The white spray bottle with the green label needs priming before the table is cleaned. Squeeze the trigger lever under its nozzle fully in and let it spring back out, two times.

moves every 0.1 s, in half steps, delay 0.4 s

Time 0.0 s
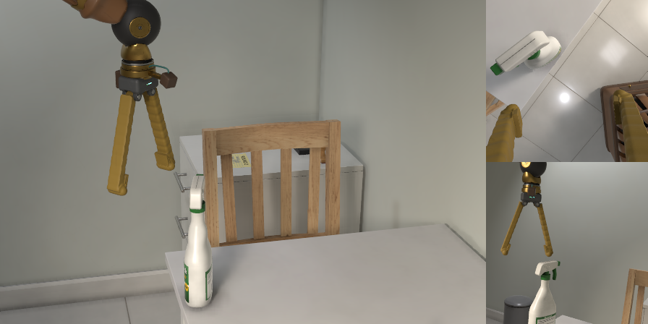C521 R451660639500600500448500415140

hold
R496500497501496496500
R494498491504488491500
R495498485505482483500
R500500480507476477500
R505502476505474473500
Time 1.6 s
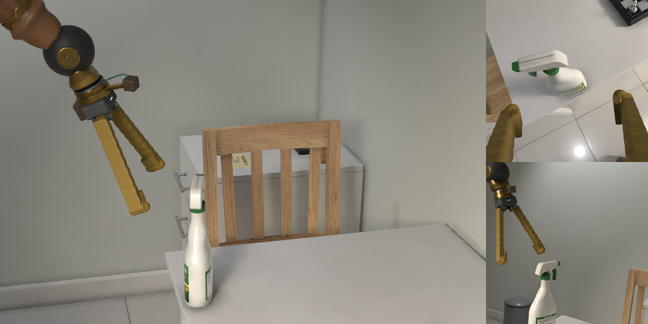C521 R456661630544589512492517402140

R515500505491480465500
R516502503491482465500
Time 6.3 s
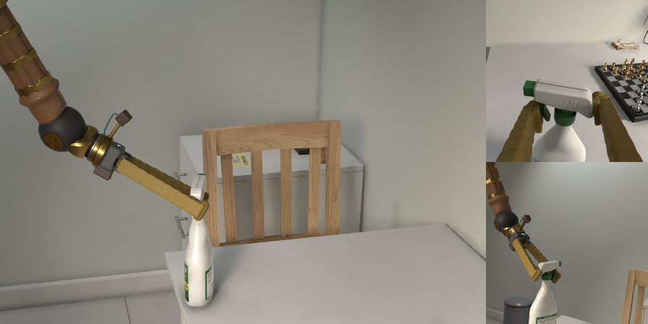C521 R482673637587549492504478403077

hold
hold
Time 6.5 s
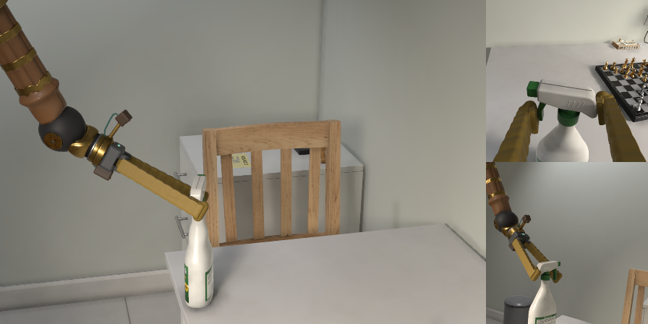C521 R482673637587549493504479402093

R500500500500500500462
hold
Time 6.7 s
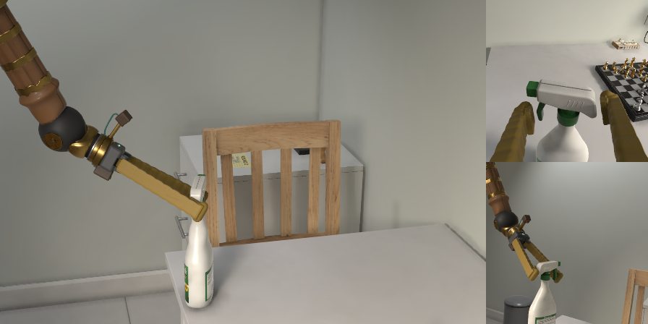C521 R482673637587549493504479402104

hold
hold
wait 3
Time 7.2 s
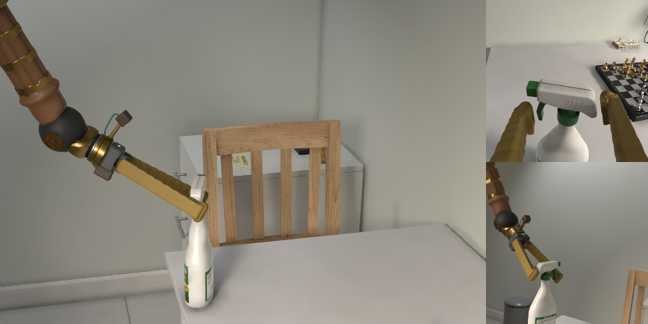C521 R482673637587549493504479402104

hold
hold
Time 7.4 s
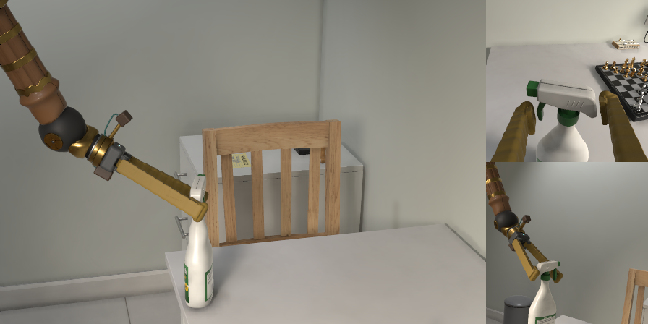C521 R482673637587549493504479402097

hold
hold
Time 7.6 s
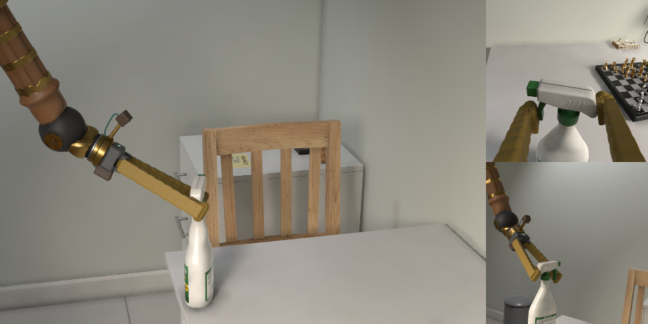C521 R482673637587549493504479402088

hold
R500500500504500501540
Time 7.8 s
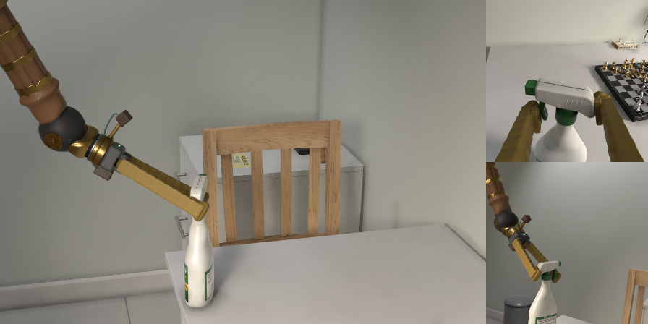C521 R482673636587549492504478402080

R500500500504500501540
R500500502504500501540
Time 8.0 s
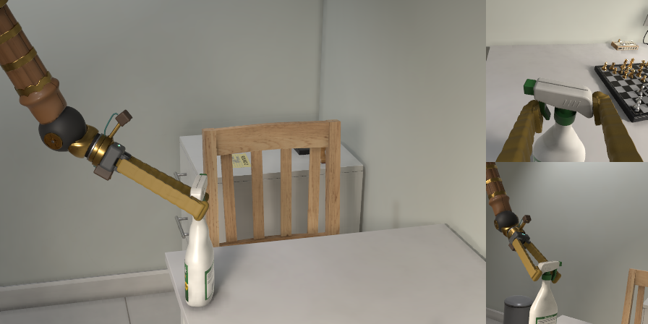C521 R482673636587549492504478403078

R500500502502500500540
R500500498500500500540
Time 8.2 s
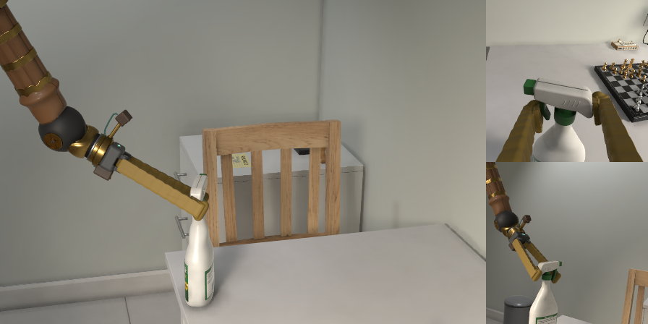C521 R482673636587549492503478403077

R500500500500500500540
R500500500502500500538
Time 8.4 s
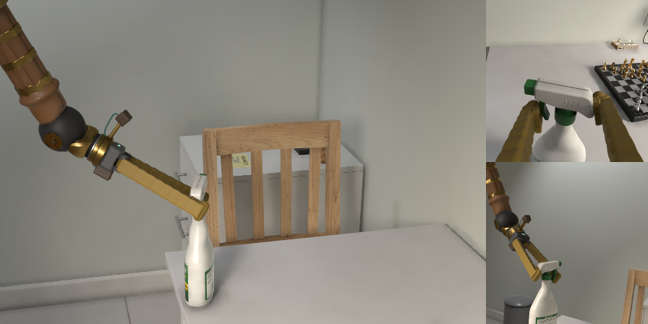C521 R482673637587549492503478402085

hold
R500498500500500500500
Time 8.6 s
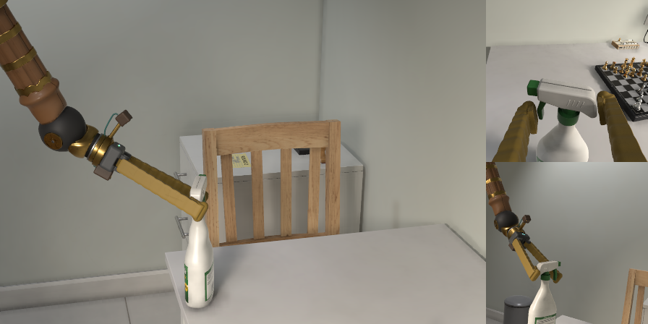C521 R482673637587549492504479402098

hold
hold
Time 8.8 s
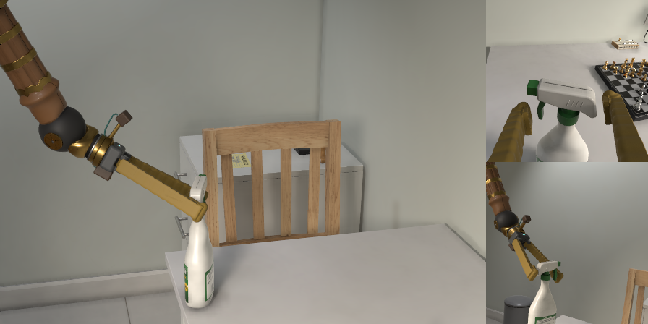C521 R482673637587549492504479402115

hold
hold
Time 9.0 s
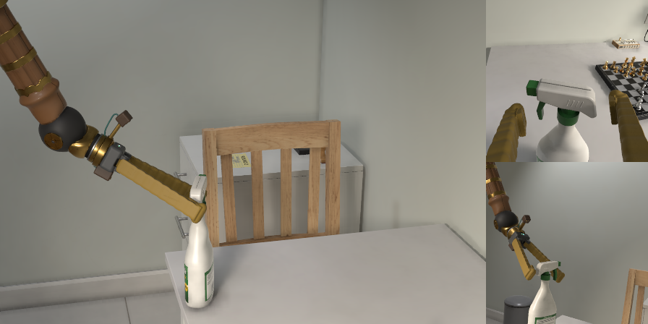C521 R482673636587549493503479402133

hold
R487492495504496501500
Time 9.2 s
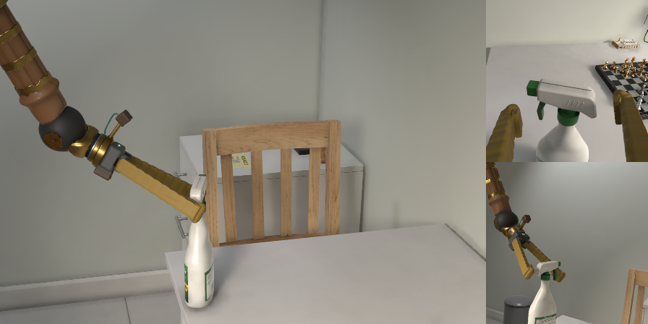C521 R482673637587549493503479402140

R471480492508490502500
R451466488511484504500
R438458484513482505500
R434456483515480505500
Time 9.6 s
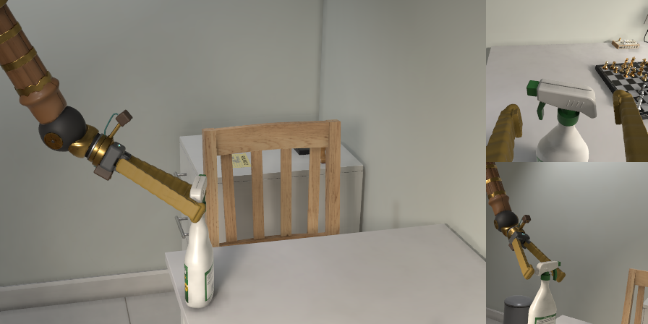C521 R482673637587549493504480402140

R438460484515482507500
R444464485513484507500
